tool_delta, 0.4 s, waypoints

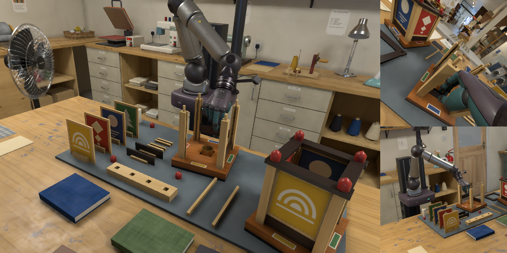R 121 388 789, -3 100 -8, -37 -8 -93, 0, tips 15 41 124, 24 54 125, 6 54 125, -10 43 56, -22 42 51. Base. Camera 493, 2 44 90, 100 -5 0

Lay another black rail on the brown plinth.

R500497538500500500501t509547467i493473485m498474482r500499500l500500500 B500500500
